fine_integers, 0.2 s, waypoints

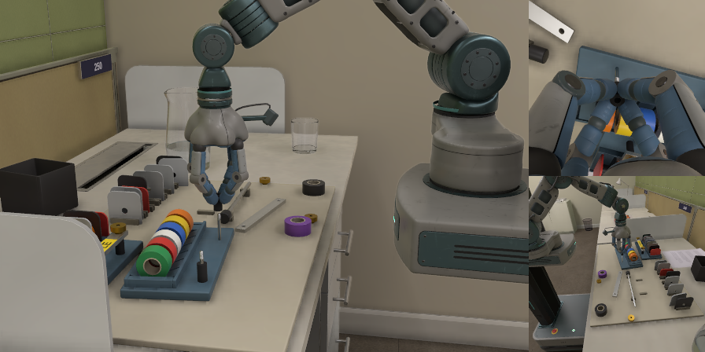R 492 -15 117, 0 0 -100, 36 93 0, 10, tips 0 -13 157, 14 0 157, 0 15 156, -15 0 156. Base. Camera 138 1038 480, 24 -93 -29, -97 -24 -1
49156,-1496,11709,-5733,-30858,44,969,0,-1333,15653,1393,0,15662,0,1537,15615,-1482,0,15602,0,0,0

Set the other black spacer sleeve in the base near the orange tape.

49163,-1601,11217,-5704,-30697,48,0,0,-401,15207,-183,0,14780,0,57,14827,-95,0,14826,1,0,1
